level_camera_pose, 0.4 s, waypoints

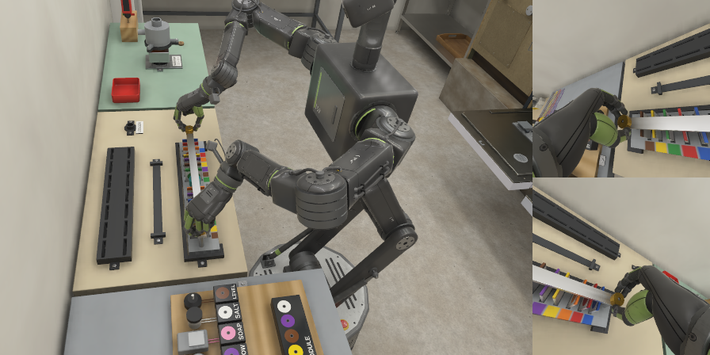R -172 850 1150, -1 100 0, -100 -1 1, 20, tips 15 29 124, 24 64 125, 7 63 125, -10 43 56, -22 41 51. L -86 850 731, 0 100 0, 77 0 64, 23, tips 15 -29 124, 24 -67 125, 6 -67 125, -10 -40 66, -21 -39 59. Base. Camera 947, 6 67 74, 100 -9 0
R457713538499600500400499501020t500500500i500500500m500500500r500500500l500500500 L479713433500600500577500564023t500500500i500500500m500500500r500500500l500500500 B500500500

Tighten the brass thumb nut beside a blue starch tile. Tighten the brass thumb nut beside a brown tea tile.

R457714537500600500400500501005t501516495i499493498m500491497 L478713433500600500578500562004t505461481i497523492m499522491r500500496l500500497
